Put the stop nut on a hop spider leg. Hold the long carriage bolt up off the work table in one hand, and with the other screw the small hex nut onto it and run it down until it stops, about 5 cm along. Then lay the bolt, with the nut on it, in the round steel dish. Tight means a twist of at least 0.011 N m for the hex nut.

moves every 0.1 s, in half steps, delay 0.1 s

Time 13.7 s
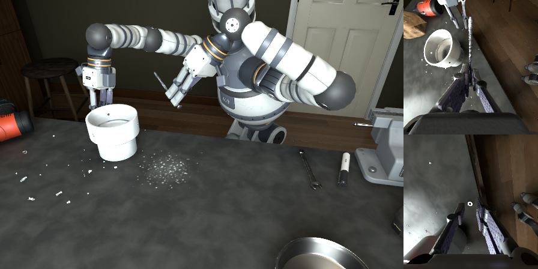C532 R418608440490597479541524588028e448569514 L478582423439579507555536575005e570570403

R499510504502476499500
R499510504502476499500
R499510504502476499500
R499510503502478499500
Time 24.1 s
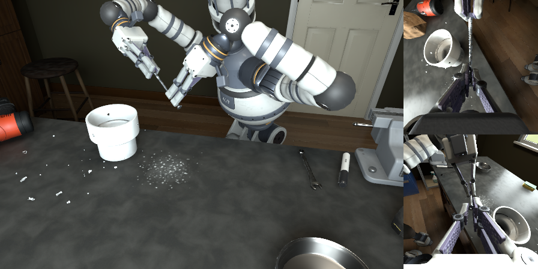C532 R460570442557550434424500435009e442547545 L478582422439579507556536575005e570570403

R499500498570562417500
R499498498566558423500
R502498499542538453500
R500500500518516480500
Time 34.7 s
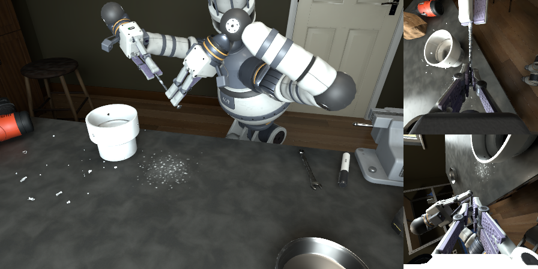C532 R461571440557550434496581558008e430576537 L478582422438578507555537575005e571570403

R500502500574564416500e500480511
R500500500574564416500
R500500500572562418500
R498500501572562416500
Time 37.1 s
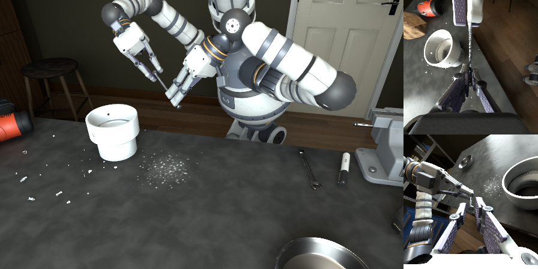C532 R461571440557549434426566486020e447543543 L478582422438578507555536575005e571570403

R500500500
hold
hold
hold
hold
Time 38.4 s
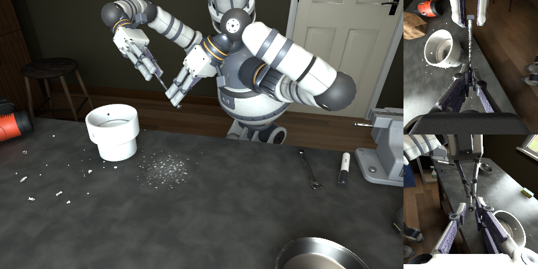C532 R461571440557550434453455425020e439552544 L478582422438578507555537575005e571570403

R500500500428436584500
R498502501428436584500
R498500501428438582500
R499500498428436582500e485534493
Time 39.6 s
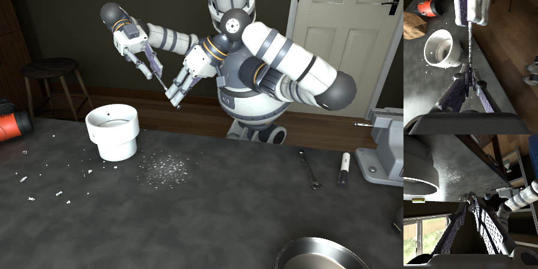C532 R461571440556550434577497564020e431568540 L478582422438578507555536575005e571570403

R500500500428436584500
R500498500428436584500e496526489
R502500499426436584500
R502500499428436582500
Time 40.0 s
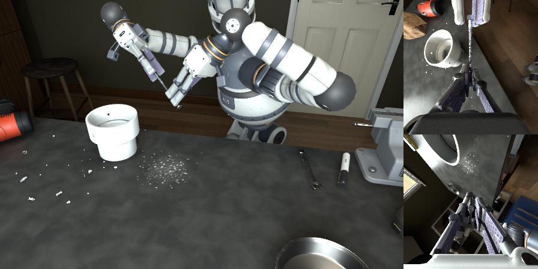C532 R461571440556550434516571568020e430575537 L478582422438578507555536575005e570570403

R502498499428436584500
R500500500426436584480e500526487
R500502500426436584500
R501502502437444572500
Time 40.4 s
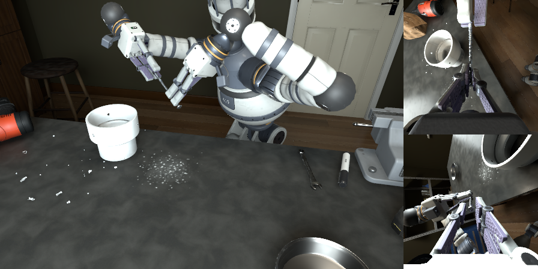C532 R461571440557550434454585525020e430578535 L478582422438578507555537575005e570570403

R500500500485486518500
R500498500534532460500e499494504
R499498498564558425500
R500502500572564416500
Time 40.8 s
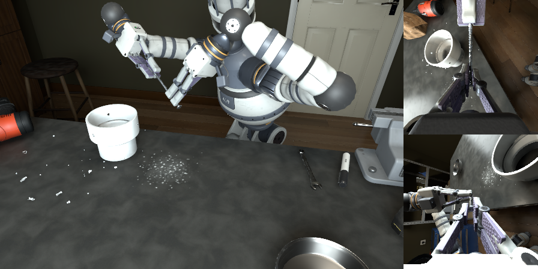C532 R461571440557550434460586531009e430579535 L478582422438578507555536575005e571570403

R497502499574564416500
R500500500574564416500e502478510
R500500500572564416500
R500500500572564416500
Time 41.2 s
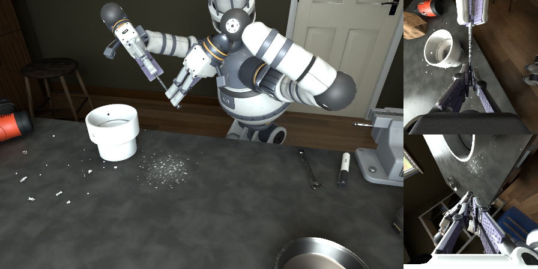C532 R461571440557550434523567570009e430575537 L478582422438578507555536575005e570570403

R498502501574564416500
R500500500574564416500e505476507
R500500500572564416500
R500500500572564416500
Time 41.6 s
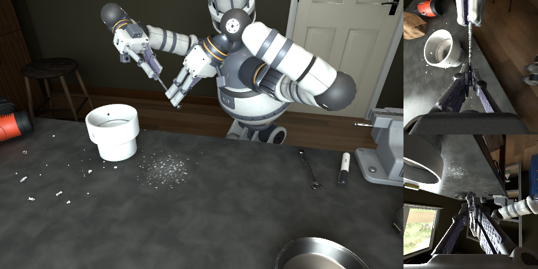C532 R461571440556550434576499565009e431570539 L478582422438578507555536575005e571570403

R500500500572562416500
R500502500574562416500
R501502502572562418500e509474507
R501500502572562418500
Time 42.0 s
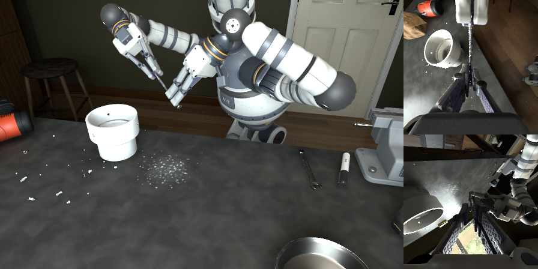C532 R461572440557550435568427503009e433564542 L478582422438578507555536575005e570570403

R501500502574564416500
R503500501574564416500
R502500499572564418500
R502500499572562418500e515474505
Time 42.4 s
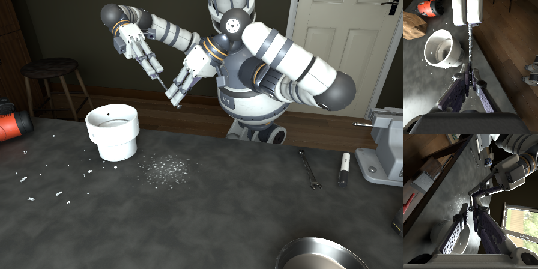C532 R461572440557550434507418444009e436557544 L478582422438578507555537575005e570570403

R500498500574564416500
R500500500572564416500
R500500500572564418500
R502498499572562418500
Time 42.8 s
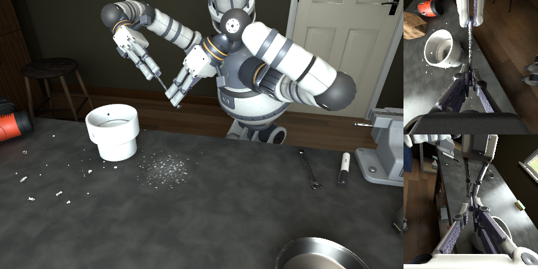C532 R461572440557549434440470426009e439551544 L478582422438578507555536575005e571570403

R502498499572562418500e523472498
R500500500572564418511
R500500500574564416500
R500500500567560422500
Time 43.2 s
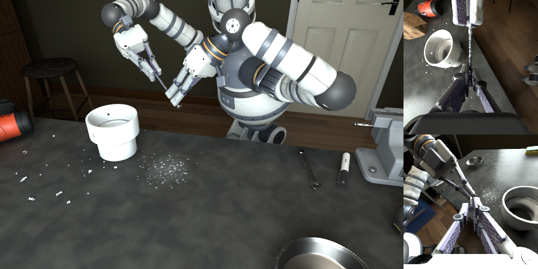C532 R462571440557549434419545463009e444546544 L478582422438578507555536575005e570570403

R500498500544538450500
R500498500520516480500
hold
hold
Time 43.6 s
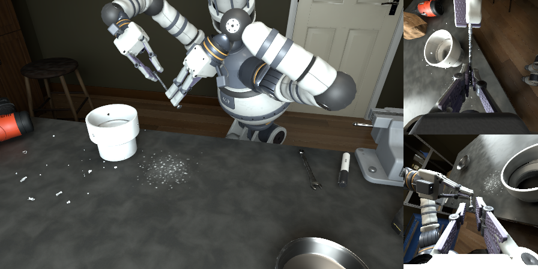C532 R462571440557550435427568488021e447543543 L478582422438578507555537575005e571570403

R500502500498500501500
hold
R500500500
hold
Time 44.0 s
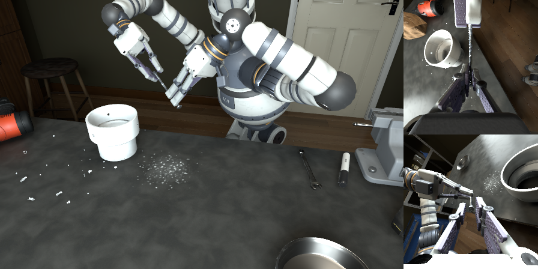C532 R461571440557549434427567488021e447543543 L478582422438578507555537575005e571570403

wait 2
R500500500472476534500
R500502500445450565500e476524504
R500502500430438583500
R498500501428436584500
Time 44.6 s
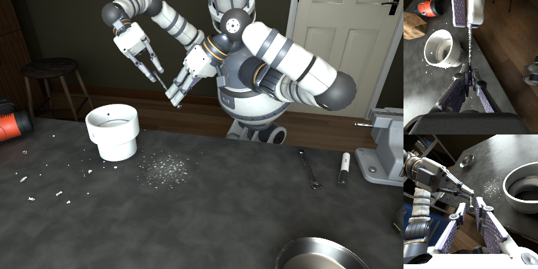C532 R462571440557550434419546465021e445545543 L478582422438578507555537575005e571570403

R500500500426436584500
R500500500426436584500
R498502501428438582500e475534501
R498502501428436584500
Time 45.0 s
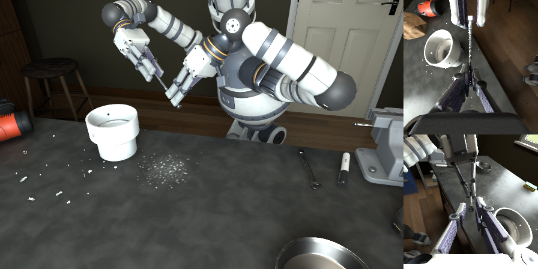C532 R462571440556550434445463425021e439552544 L478582422438578507555537575005e571570403

R500502500428436584500
R500500500428436584500
R500500500428436584500e482536496
R497500499428436584500
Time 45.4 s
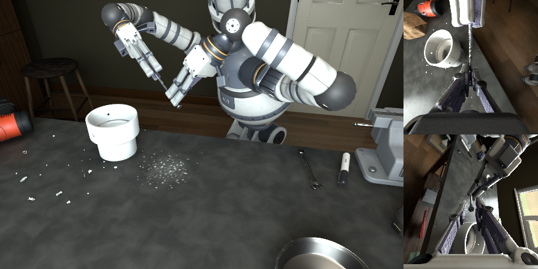C532 R461572440557550435513416447021e435559543 L478582422438578507555537575005e571570403

R497500499428436584500
R499500498428436584500
R502500499426436584500
R502500499426436584500e489532487
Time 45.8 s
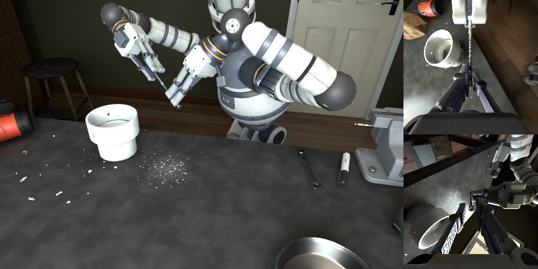C532 R461572440557550435572431509021e433564541 L478582422438578507555537575005e571570403

R500500500428436582500
R499500498428438582500
R499500498428438584500
R502498499428438584500
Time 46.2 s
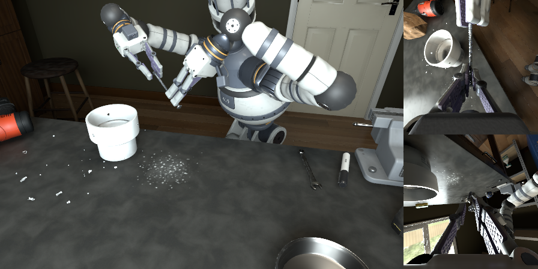C532 R461572440557550434579488559021e431569540 L478582422438578507555537575005e571570403

R500498500428436584500e495526487
R500500500428436584500
R502500499428436584500
R503498501428436584500e500522487
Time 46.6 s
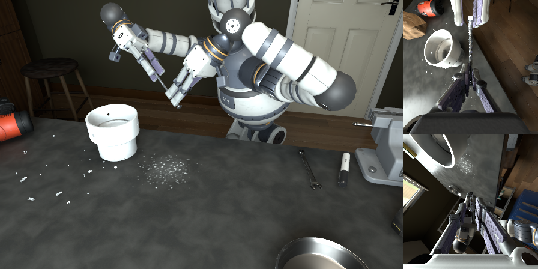C532 R461571440557550435525565571021e430575537 L478582422438578507555537575005e570570403

R503500501428436584500
R500500500426436584480
R502502499428438582500e500524487
R502500499437446572500
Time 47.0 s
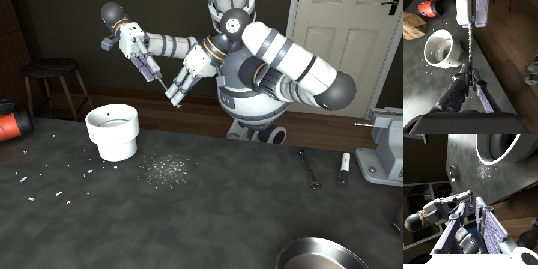C532 R461571440557550434454585526021e430579534 L478582422438578507555537575005e571570403

R500500500483486519500
R500500500534530460500e499492504
R498500501564556425500
R498500501572562416500
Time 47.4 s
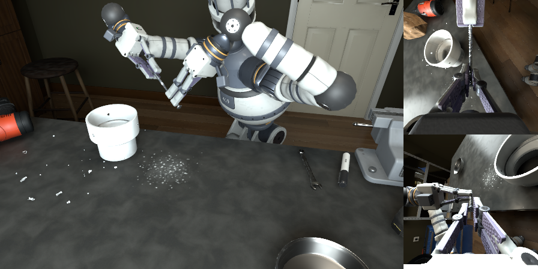C532 R462571440557550434453585523009e430579535 L478582422438578507555536575005e571570403

R497500499572564416500e500480511
R498500501574564416500
R500500500574564416500
R498498501574564416500
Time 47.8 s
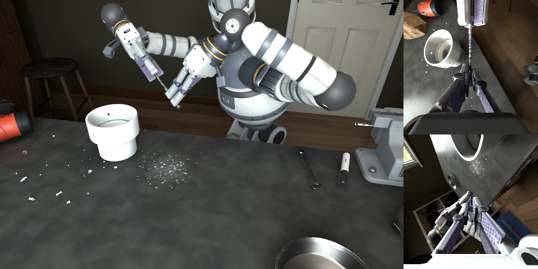C532 R461571440557549434523567570008e430574537 L478582422438578507555536575005e570570403

R498500501574564416500e503478508
R500502500572564418500
R500502500574564416500
R501500502572562416500
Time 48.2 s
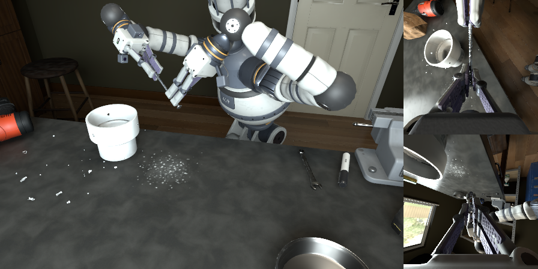C532 R461572439557550434572509569008e431571539 L478582422438578507555536575005e570570403

R501500502572562416500
R500500500572562418500e508476510
R500500500574564418500
R500500500574564416500
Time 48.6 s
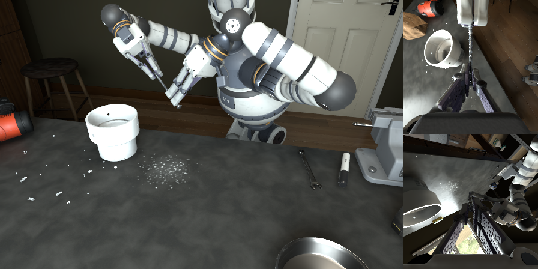C532 R461572440557550434573432512008e433564541 L478582422438578507555536575005e571570403

R501500502572564416500
R501500502572564416500
R501500502572562418500e515470505
R500500500574562418500
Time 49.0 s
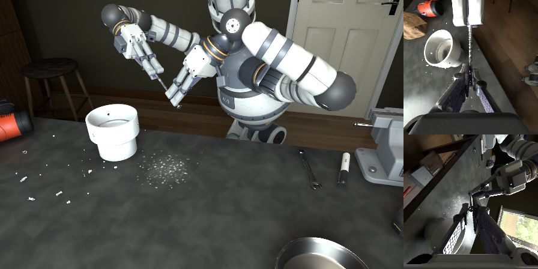C532 R461572440557549434524413456008e435559543 L478582422438578507555536575005e571570403

R500500500574562416500
R500498500574564416500
R501498502572566418500e518470504
R503498501572564418500
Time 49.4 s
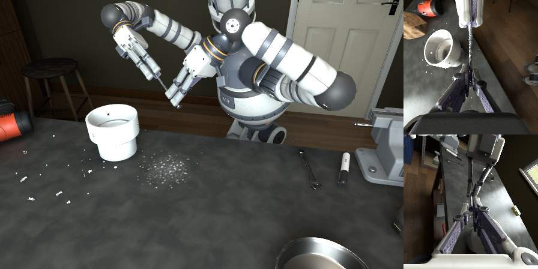C532 R462572440557549435447462424008e439552544 L478582422438578507555536575005e570570403

R500500500572564416500
R500498500574564416512
R500498500574564418500
R500498500570558423500
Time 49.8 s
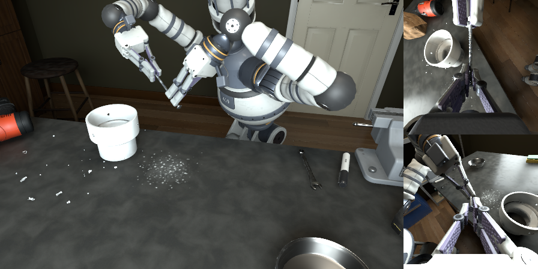C532 R462572440557549434418527449008e443547544 L478582422438578507555536575005e570570403

R500500500545538449500
hold
R500500500503504497500
hold
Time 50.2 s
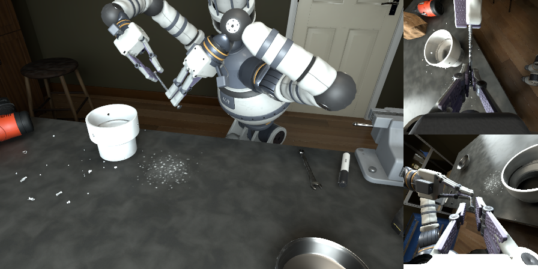C532 R462571440557550435427567487020e447544543 L478582422438578507555536575005e571570403

hold
hold
hold
R500500500472476534500e484514504
R500502500443450566500
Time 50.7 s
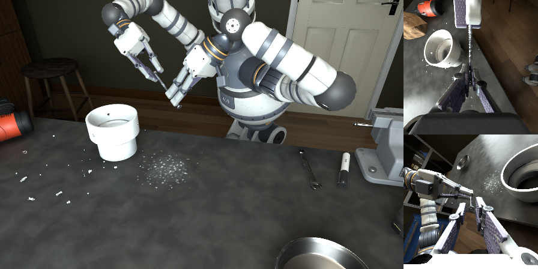C532 R462571440557550434426565486020e447543543 L478582422438578507555537575005e571570403

R498502501430438581500
R498502501428436584500
R500500500428438584500
R500500500426436584500
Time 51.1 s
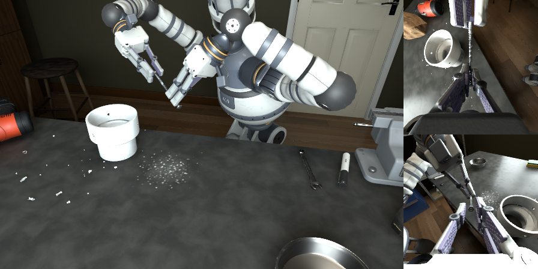C532 R462572440557550435424501435020e442548544 L478582422438578507555537575005e571570403

R500500500428436584500e476534498
R500502500428436584500
R498502501428436584500
R498500501428436584500
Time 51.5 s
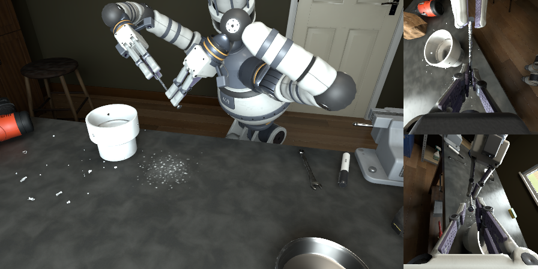C532 R462572440557550434487427433020e436556544 L478582422438578507555537575005e571570403

R499500498428438582500
R499500498428436582500e483536489
R500500500428436584500
R500500500428436584500
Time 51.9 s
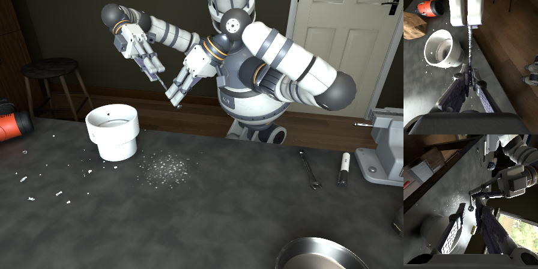C532 R461572440557550434554417484020e433563542 L478582422438578507555537575005e571570403

R500500500426436584500
R499500498428438584500
R499500498428438584500e491532488
R502500499428438584500
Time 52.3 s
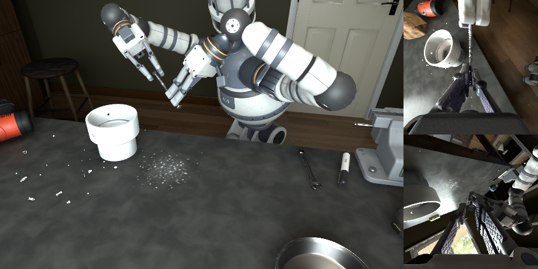C532 R461572440556550434582469547020e432568540 L478582422438578507555537575005e571570403

R500500500428436584500
R500498500428436584500
R500500500428436584500
R502500499428436584500e497528486 Le500500500
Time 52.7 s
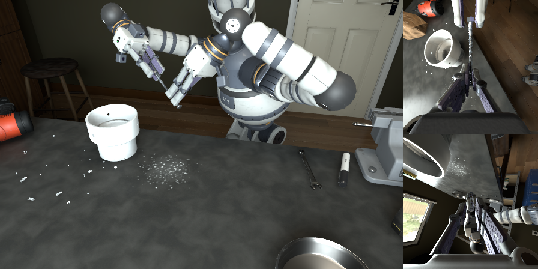C532 R461571440557550434556535575020e431572538 L478582422438578507555537575005e570570403

R502500499428436584500
R502500499428436584500
R502500499428438582500
R502500499428436584480e502524487
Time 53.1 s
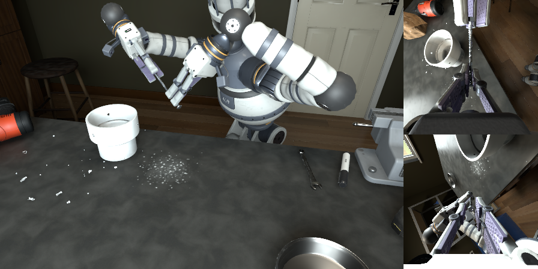C532 R461571439557550435489583554020e430576536 L478582422438578507555537575005e570570403

R500500500428436584500
R500500500437444572500
R500502500483486519500
R500500500534532460500e498496505
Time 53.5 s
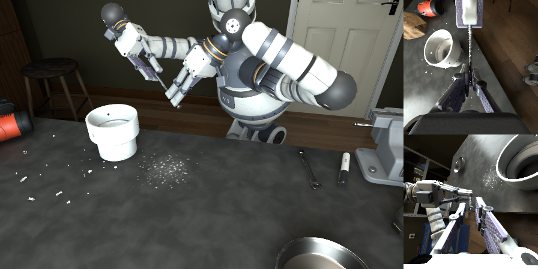C532 R462572440557550435434576501016e431580533 L478582422438578507555536575005e571569403

R500498500564558425500
R500500500572564416500
R498498501574564416500
R498502501573564414500e500482511
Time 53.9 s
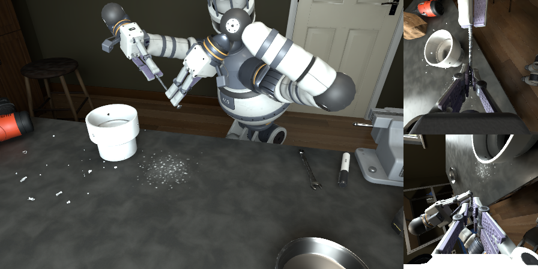C532 R462571439557550434495581558009e430577536 L478582422438578507555537575005e570570403

R497500499572564416500
R500500500572562416500
R500500500574564416500
R500502500574564416500e503476509
